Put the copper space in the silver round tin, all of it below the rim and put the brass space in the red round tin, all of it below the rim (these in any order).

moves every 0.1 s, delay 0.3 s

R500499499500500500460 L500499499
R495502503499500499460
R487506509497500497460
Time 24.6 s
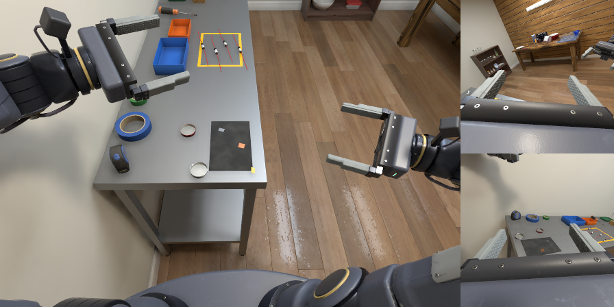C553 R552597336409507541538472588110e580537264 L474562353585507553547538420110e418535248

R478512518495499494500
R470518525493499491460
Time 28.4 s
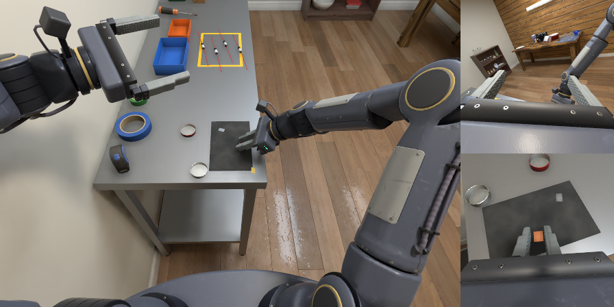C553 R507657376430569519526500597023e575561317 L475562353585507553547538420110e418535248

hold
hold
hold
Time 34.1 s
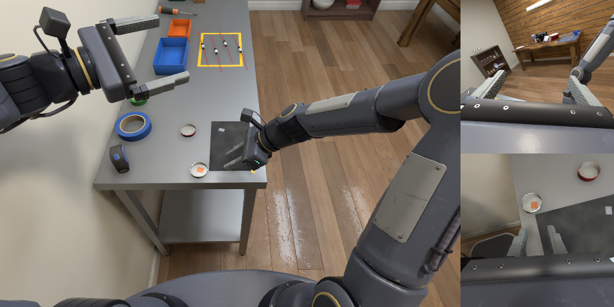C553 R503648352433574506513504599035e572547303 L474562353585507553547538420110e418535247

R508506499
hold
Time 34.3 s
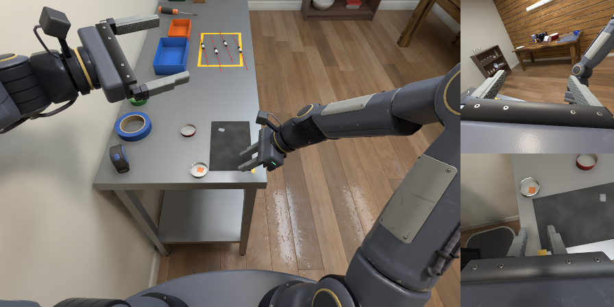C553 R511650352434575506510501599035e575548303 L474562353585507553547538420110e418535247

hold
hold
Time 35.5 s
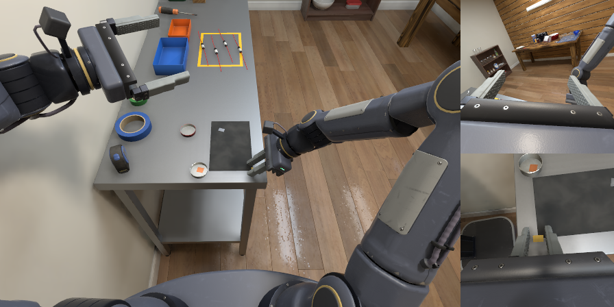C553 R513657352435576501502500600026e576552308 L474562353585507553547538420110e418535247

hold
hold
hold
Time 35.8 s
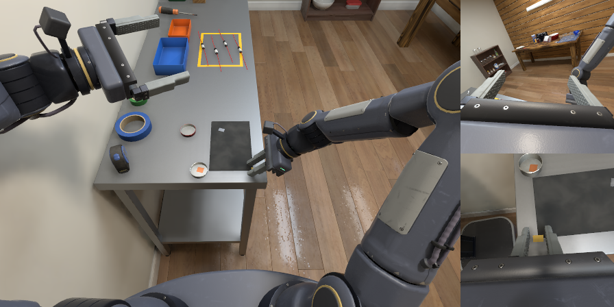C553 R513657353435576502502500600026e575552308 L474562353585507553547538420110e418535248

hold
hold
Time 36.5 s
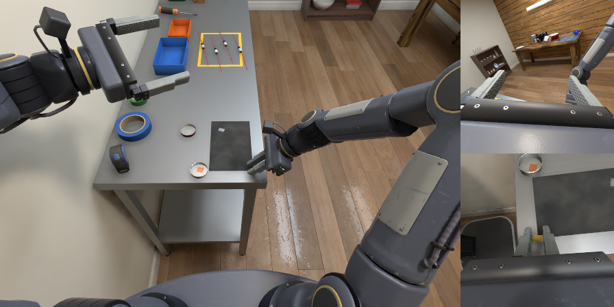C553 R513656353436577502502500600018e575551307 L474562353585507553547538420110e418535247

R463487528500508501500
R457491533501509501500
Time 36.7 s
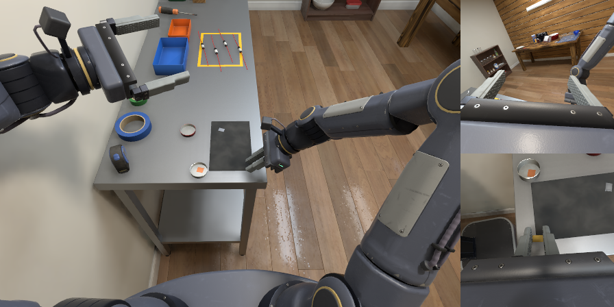C553 R510653355436576503505500600018e573550306 L474562353585507553547538420110e418535247

R456494533501509501500
R456496533501509501500
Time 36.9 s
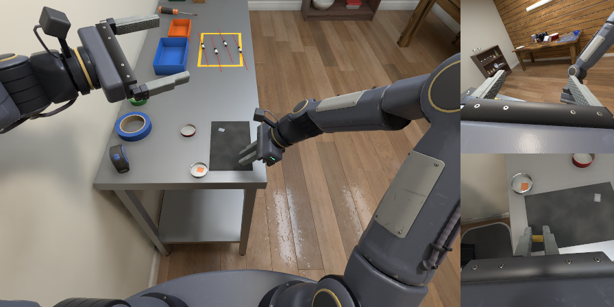C553 R503650361435576507511500599018e569550309 L474562353585507553547538420110e418535247

R456498533500509501500
R456500533500509501500
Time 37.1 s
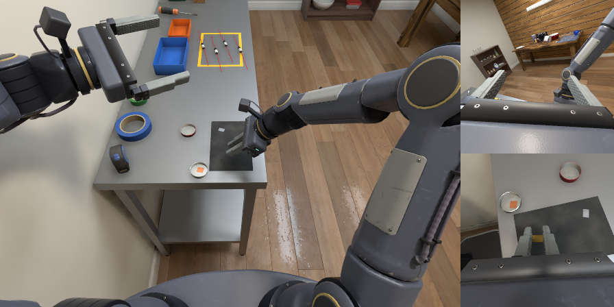C553 R494649368436576511517500599018e563551312 L475562353585507553547538420110e418535247

R458501533501509501500
R461502530501509501500
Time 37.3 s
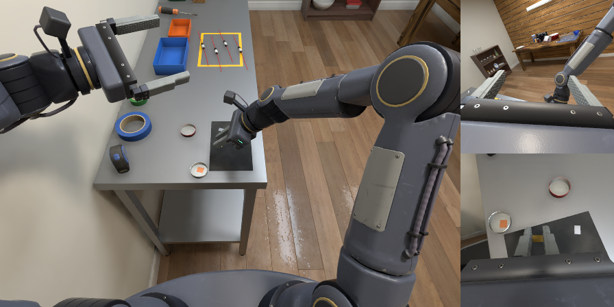C553 R485649375436575515523500597018e556554316 L475562353585507553547538420110e418535247

R469503524501507501500
R477504517501505501500
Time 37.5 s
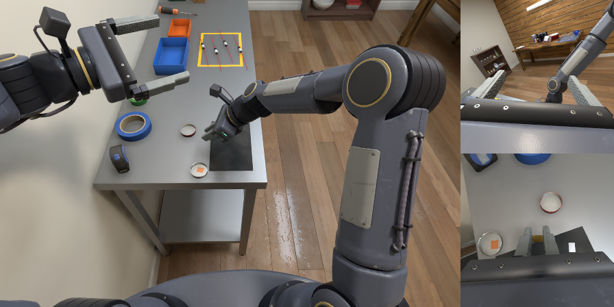C553 R476649382437575519529501596018e548556319 L475562353585507553547538420110e418535247

R486504512501504501500
R493502506
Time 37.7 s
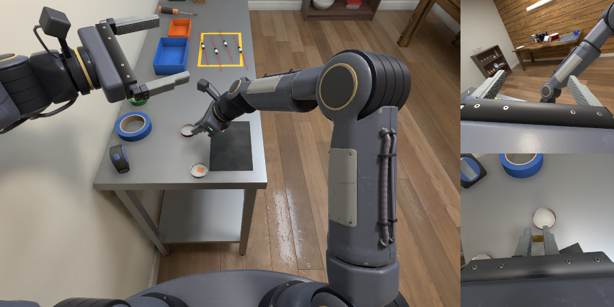C553 R469650387437575522534501594018e541559321 L475562353585507553547538420110e418535247

hold
hold
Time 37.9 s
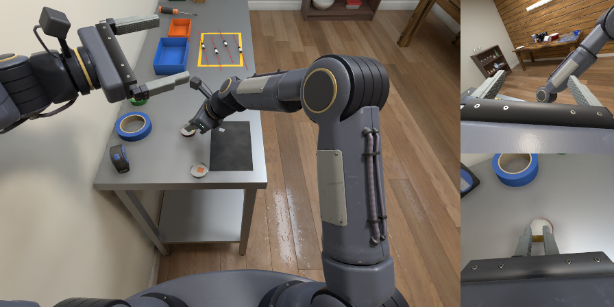C553 R465651390438574524536501593018e538561323 L475562353585507553547538420110e418535247

hold
hold
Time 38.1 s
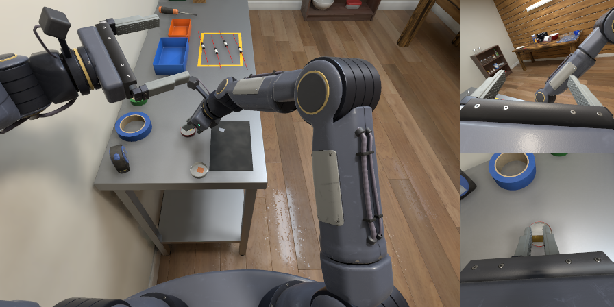C553 R465651390438574525537500593018e537562323 L475562353585507553547538420110e418535247

R497503502
R494506504
R495509503
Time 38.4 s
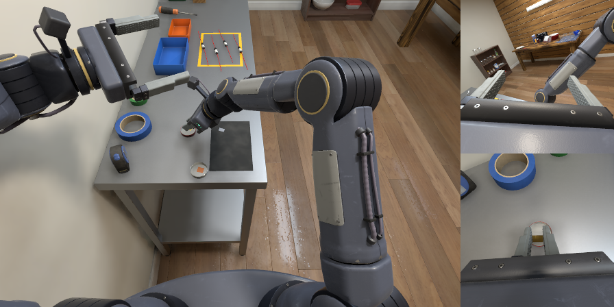C553 R465651390438574525537500593018e537562323 L475562353585507553547538420110e418535247

R499510501
R501509499
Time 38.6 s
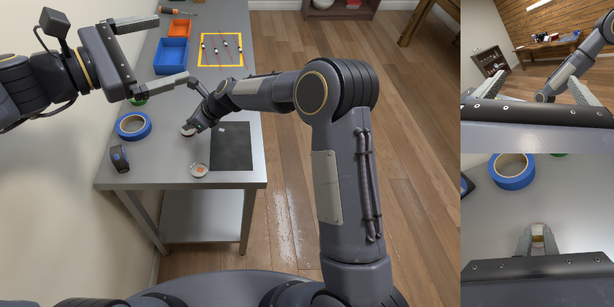C553 R464653391438574525537500593018e536563324 L475562353585507553547538420110e418535247

R501507498500500500503
R500504499
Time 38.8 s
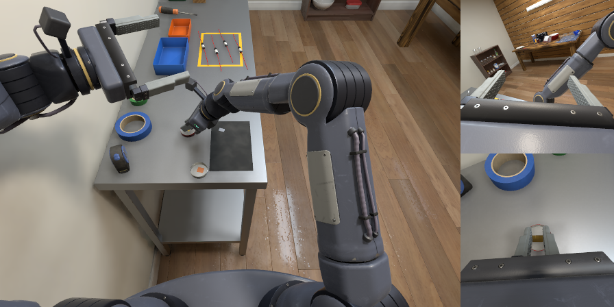C553 R463655392438574525537500593018e536565325 L475562353585507553547538420110e418535247

hold
hold
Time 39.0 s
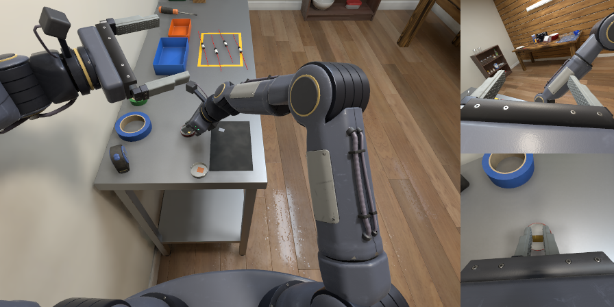C553 R463656392438574525537500593018e536565326 L475562353585507553547538420110e418535247

hold
hold
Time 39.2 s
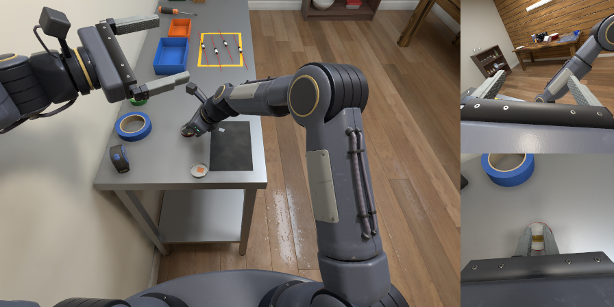C553 R463657392438574525537500593021e536566326 L475562353585507553547538420110e418535247

R501499499
hold
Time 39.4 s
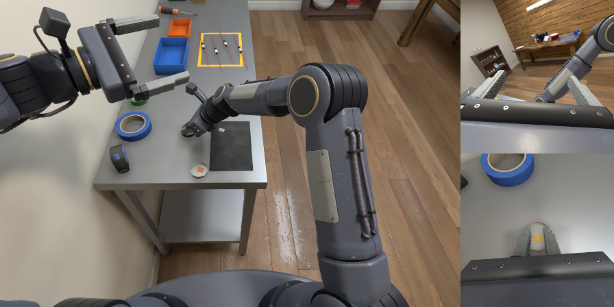C553 R463657392438574525537500593021e536566326 L475562353585507553547538420110e418535247

hold
R500492499
R500485499500500500540
R501478498500500500540
R503475498500500500540
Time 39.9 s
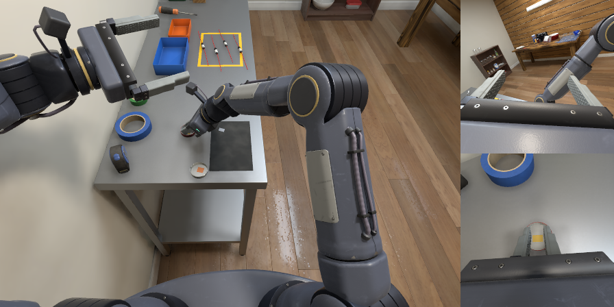C553 R463657392438574525537500593021e536565326 L475562353585507553547538420110e418535247

R507465497500500500540
R511457495500500500540
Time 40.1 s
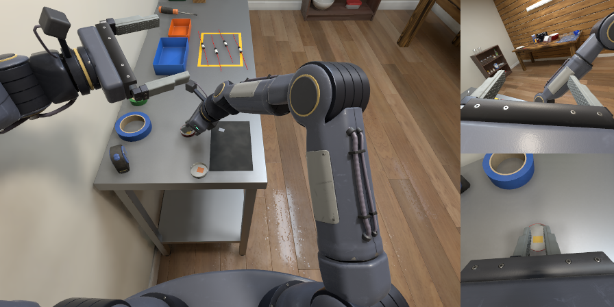C553 R463653392438574525537500593021e535563324 L475562353585507553547538420110e418535247

R513457494500500500540
R513464494500500500540
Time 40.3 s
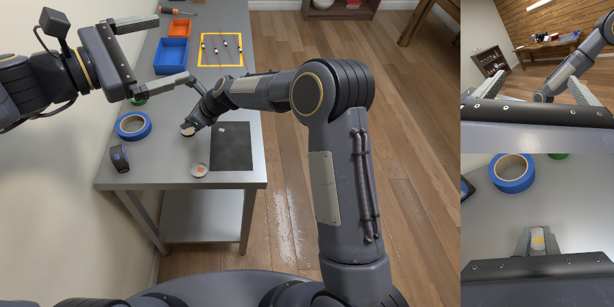C553 R464648391438574525537500593027e536559321 L475562353585507553547538420110e418535247

R511474495500500500540
R507484496500500500540
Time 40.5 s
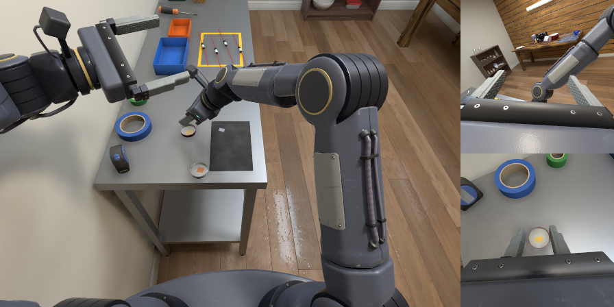C553 R466638390438574525537500593056e538554316 L475562353585507553547538420110e418535247

R504491498500500500533
hold
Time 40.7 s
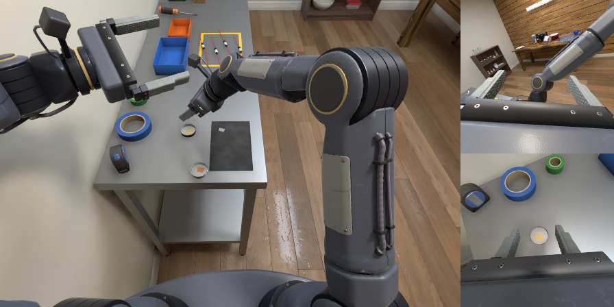C553 R469631389438574525537500593070e540551313 L475562353585507553547538420110e418535247

hold
hold
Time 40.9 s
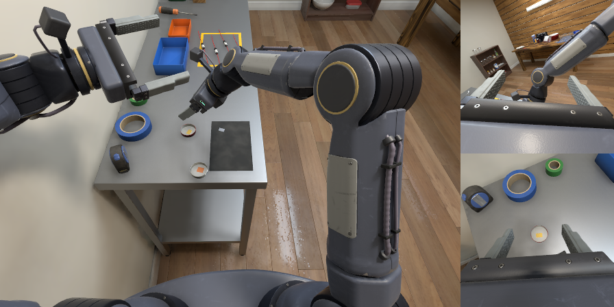C553 R470629389438574525537500593098e540550312 L475562353585507553547538420110e418535247

hold
hold
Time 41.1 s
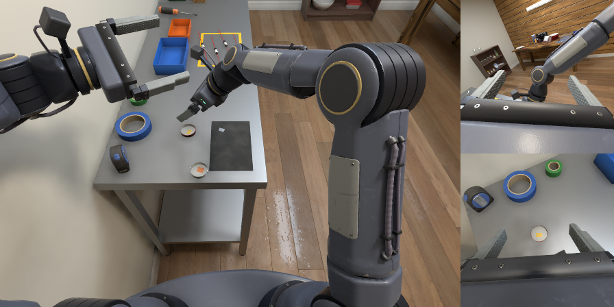C553 R470628389438574525537500593110e540550312 L475562353585507553547538420110e418535247

hold
hold
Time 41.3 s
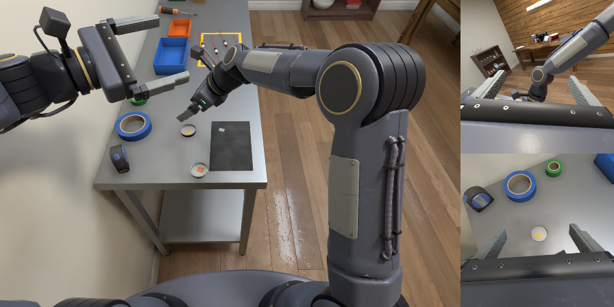C553 R470628389438574525537500593110e540550312 L475562353585507553547538420110e418535247

hold
hold
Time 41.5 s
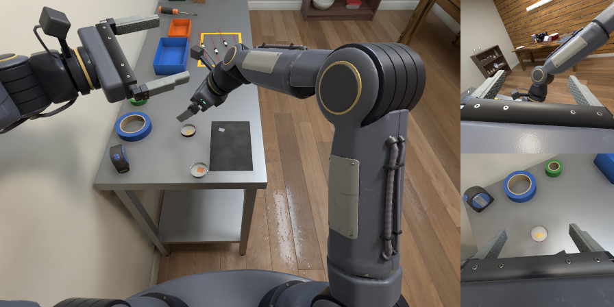C553 R470628389438574525537500593110e540550312 L475562353585507553547538420110e418535247

hold
hold
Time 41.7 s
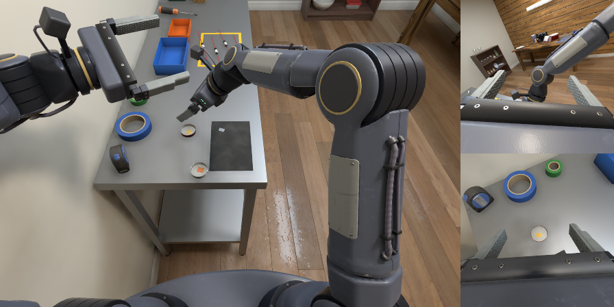C553 R470628389438574525537500593110e540550312 L475562353585507553547538420110e418535247

hold
hold
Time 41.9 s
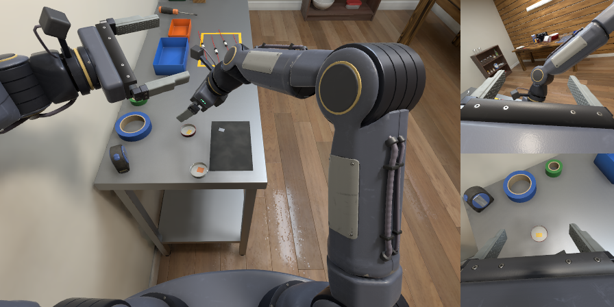C553 R470628389438574525537500593110e540550312 L475562353585507553547538420110e418535247

done
